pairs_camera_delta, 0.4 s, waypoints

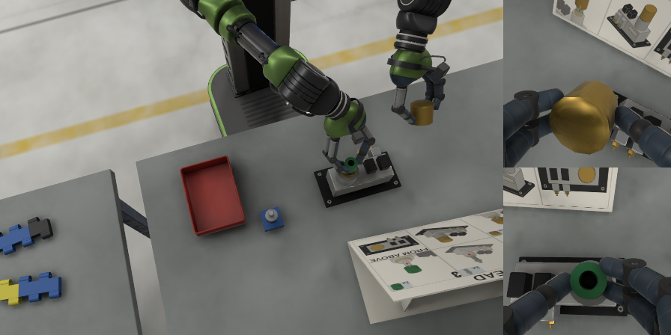R 223 -12 938, 26 76 59, -93 36 -6, 20, tips 0 -19 145, 12 19 146, -12 18 146. L 366 -124 904, 43 71 56, -78 60 -16, 41, tips 0 30 145, 12 -28 145, -12 -28 146. Base. Camera 1044, -6 -33 -94

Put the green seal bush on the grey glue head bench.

R: position x=-46 y=-11 z=-27 rotation rx=+0.6 ry=+0.9 rz=+3.6 grip=-15 thumb thumb_x=+0 thumb_y=+12 thumb_z=-4 index index_x=+0 index_y=-10 index_z=-3 middle middle_x=+0 middle_y=-10 middle_z=-3 | L: position x=+0 y=-1 z=-1 grip=-15 thumb thumb_x=+0 thumb_y=-33 thumb_z=-12 index index_x=+0 index_y=+25 index_z=-9 middle middle_x=+0 middle_y=+27 middle_z=-9 | base forward=+0 left=+0 turn_left=+0.0
